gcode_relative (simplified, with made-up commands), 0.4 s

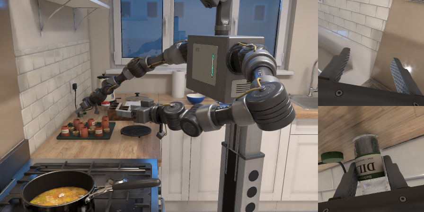R 613 -792 957, 57 -56 -60, 71 71 0, 42. L 530 150 1207, 58 -81 -7, 82 58 -1, 70. Base. Camera 785 1142 1496, -35 -90 -26, -93 36 1

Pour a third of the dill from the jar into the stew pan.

T1 G91 G1 X-9.0 Y9.2 Z46.2 A0.0 B0.0 C0.0 S33.0
T2 G91 G1 X0.4 Y2.6 Z1.2 A-0.3 B-0.4 C0.6 S70.0
